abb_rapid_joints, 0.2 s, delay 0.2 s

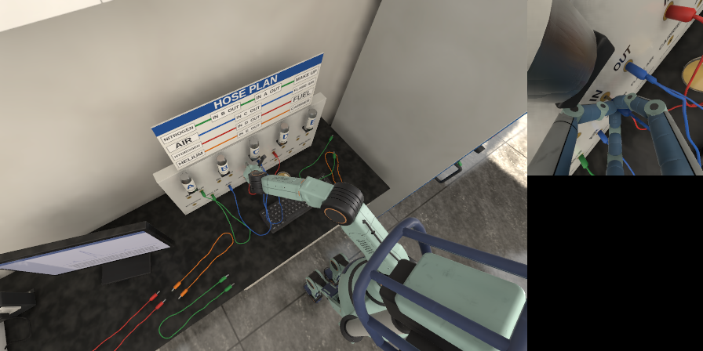R joints -24 40 80 119 -33 67, 682 191 172, 64 -19 -74, -77 -12 -63, 3, tips 0 -6 140, 11 -1 142, -10 6 143. Torso joints 268. Base. Camera 163 454 1216, 39 -26 -89, -53 -85 1
MoveAbsJ [-23.9,39.6,80.2,118.8,-32.5,67.2], vmax, fine, tool0;
g_MoveTo 3.3;
Set_thumb [0.0,-5.9,140.2];
Set_index [11.5,-0.9,142.0];
Set_middle [-10.2,5.5,143.2];
Set_torso [268.0];
Set_base [0.0,0.0,0.0];

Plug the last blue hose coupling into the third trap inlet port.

g_MoveTo 10.1;
Set_thumb [0.0,-17.1,145.4];
Set_index [13.5,8.2,145.1];
Set_middle [-13.2,7.5,145.2];
Set_base [-0.1,0.0,0.0];
